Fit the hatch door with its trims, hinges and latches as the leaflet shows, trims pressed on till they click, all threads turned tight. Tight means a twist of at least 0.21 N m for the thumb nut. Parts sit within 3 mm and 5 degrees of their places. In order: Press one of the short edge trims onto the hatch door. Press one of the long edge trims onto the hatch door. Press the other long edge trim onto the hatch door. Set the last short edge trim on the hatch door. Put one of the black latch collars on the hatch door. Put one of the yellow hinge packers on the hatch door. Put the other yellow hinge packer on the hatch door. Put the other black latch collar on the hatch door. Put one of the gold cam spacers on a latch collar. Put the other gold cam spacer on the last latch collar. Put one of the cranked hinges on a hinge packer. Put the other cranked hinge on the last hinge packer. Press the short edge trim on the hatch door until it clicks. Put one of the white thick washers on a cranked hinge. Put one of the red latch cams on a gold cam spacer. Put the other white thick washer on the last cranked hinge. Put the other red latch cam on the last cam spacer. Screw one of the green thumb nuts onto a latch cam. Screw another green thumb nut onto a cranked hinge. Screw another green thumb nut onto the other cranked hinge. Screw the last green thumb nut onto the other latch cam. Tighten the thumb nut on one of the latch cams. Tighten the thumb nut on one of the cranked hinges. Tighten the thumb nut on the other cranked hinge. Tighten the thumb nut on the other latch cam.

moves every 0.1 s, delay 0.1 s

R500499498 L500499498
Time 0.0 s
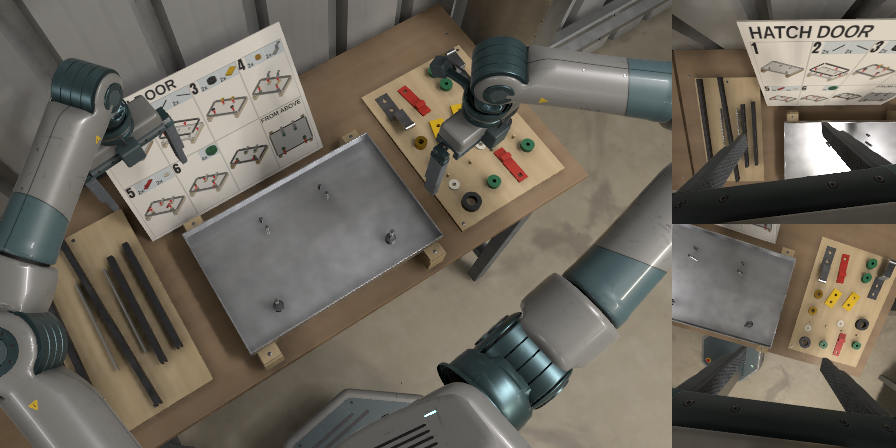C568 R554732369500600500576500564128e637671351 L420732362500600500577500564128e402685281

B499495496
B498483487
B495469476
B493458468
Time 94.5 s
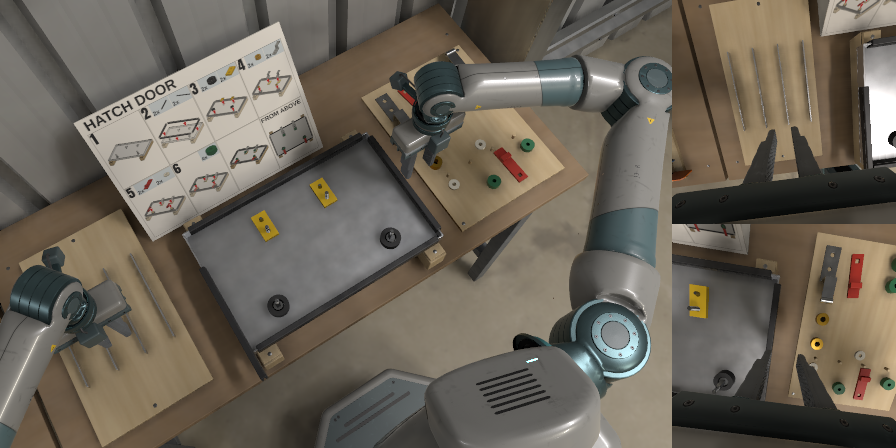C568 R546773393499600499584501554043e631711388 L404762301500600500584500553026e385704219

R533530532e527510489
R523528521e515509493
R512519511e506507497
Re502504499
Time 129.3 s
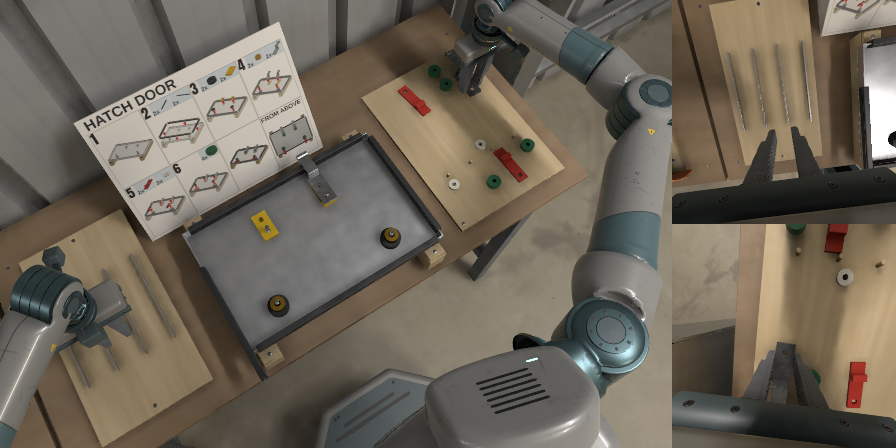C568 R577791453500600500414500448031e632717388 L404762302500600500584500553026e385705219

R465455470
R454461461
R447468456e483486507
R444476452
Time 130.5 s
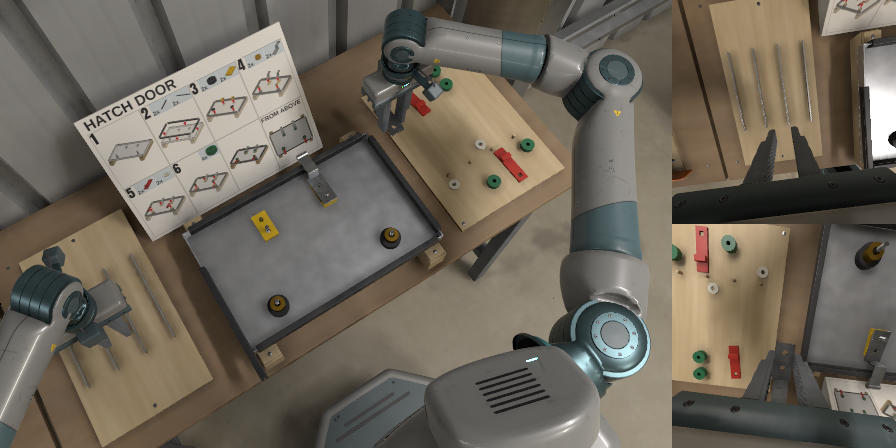C568 R524769409500600500415500448031e605709395 L404762301500600500585500553026e385704219

R442499450e444497502
R442501450500499500500e440500500
R441500450 Le500501504
R441501450
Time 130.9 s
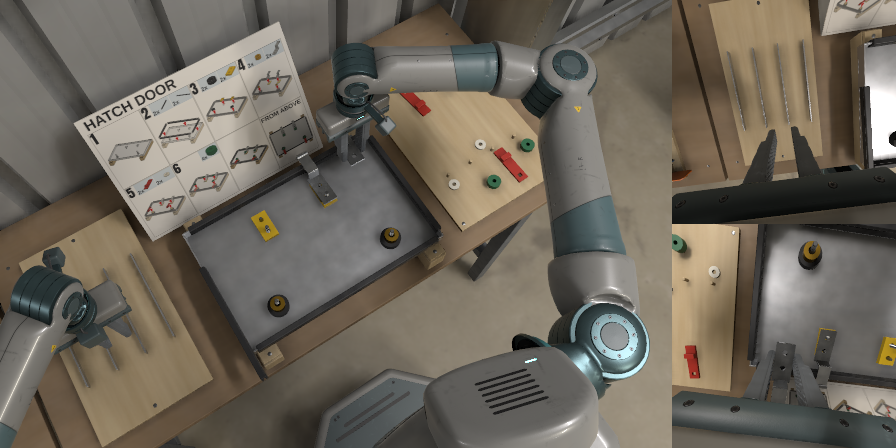C568 R503769392500600500415500447031e584708395 L404762301500600500584500553026e385704219

R442504450
R443504451
R445505452
R450507457
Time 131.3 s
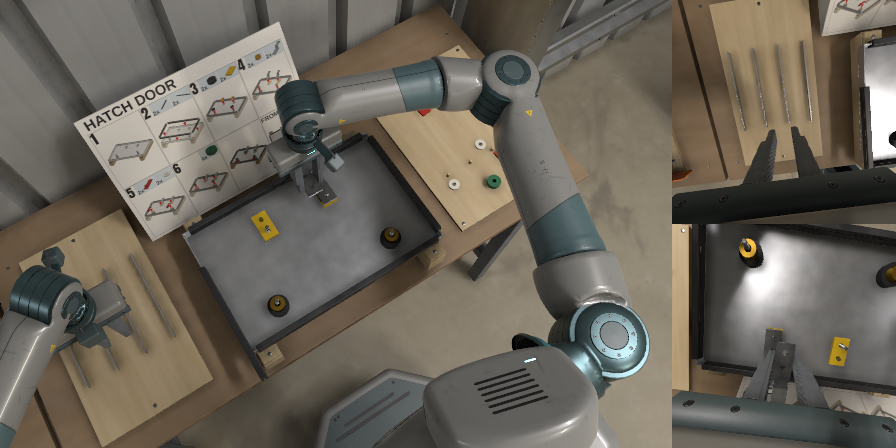C568 R484770377501600500415501447031e568709392 L404762301500600500584500553026e385705219

R457507463e452501482
R466508471
R476507478
R487505487
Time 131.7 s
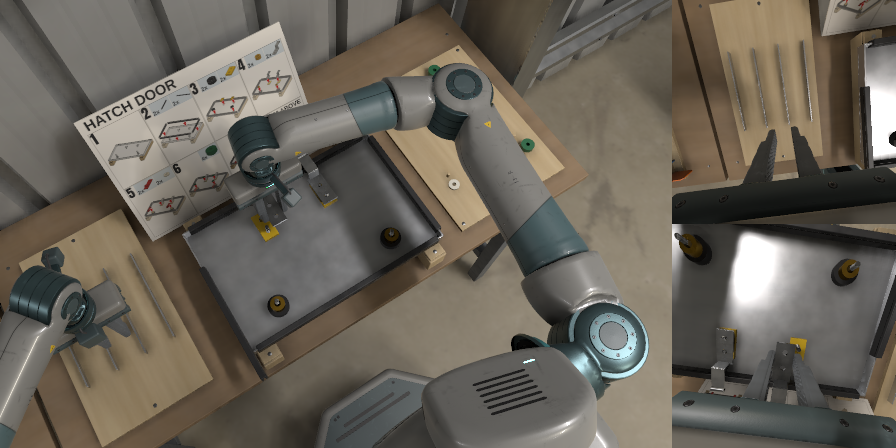C568 R467773363501600500415501447031e548710385 L404762301500600500585500553026e385705219

hold
hold
hold
R501498500
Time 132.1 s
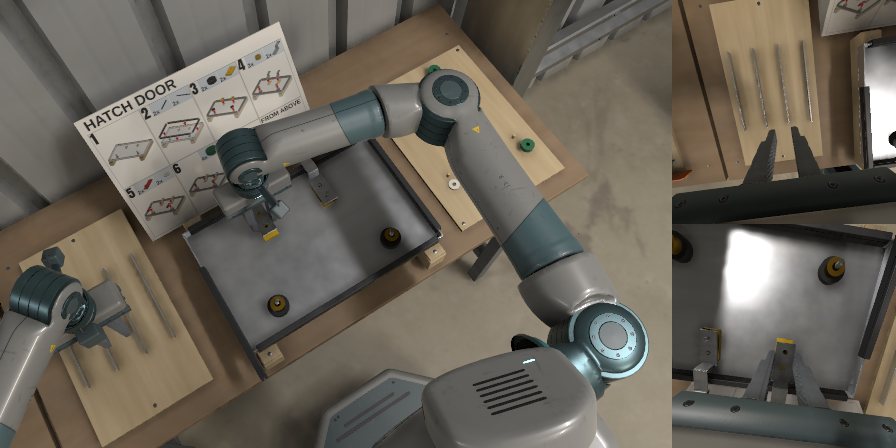C568 R464775361500600500415500447031e546711385 L404762301500600500585500553026e385705219

hold
R501499500501499501500
hold
R502501500
R502503500
